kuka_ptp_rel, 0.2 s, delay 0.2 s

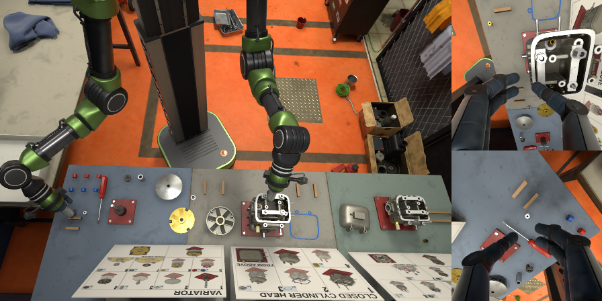R joints 67 11 82 40 -90 95, 324 -618 130, 0 0 -100, -94 -33 0, 25, tips 0 -22 145, 12 20 147, -12 20 147. L joints -17 22 88 16 -73 156, 622 21 254, 0 1 -100, 75 -66 0, 18, tips 0 16 144, 12 -19 147, -12 -19 146. Torso joints 791. Base. Camera 740 -254 1080, -34 23 -91, 48 88 4

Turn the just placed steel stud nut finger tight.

R: PTP_REL {A1 0.06, A2 0.00, A3 0.00, A4 0.03, A5 -0.04, A6 -0.05}
R: GRIP(26.2)
L: PTP_REL {A1 -0.30, A2 0.41, A3 -0.63, A4 -0.18, A5 0.31, A6 0.22}
L: GRIP(26.0)
L: SET_thumb({thumb_x 0.0, thumb_y 1.4, thumb_z 0.3})
